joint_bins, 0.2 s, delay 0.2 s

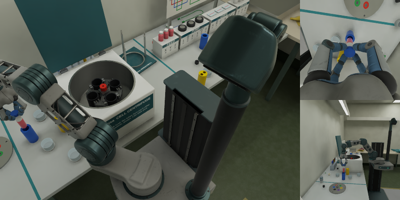R joints 61 5 35 72 0 73 62, 326 -571 224, 0 0 -100, -62 -78 0, 29, tips 0 -25 157, 24 0 157, 0 23 157, -25 0 157. Torso joints 591. Base. Camera 253 292 1053, -40 -50 -77, -78 63 -1

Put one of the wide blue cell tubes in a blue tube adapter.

127 129 133 136 128 115 127 22 128 128 128 128 128 128 128 128 128 128 128 128 128 128 128 128
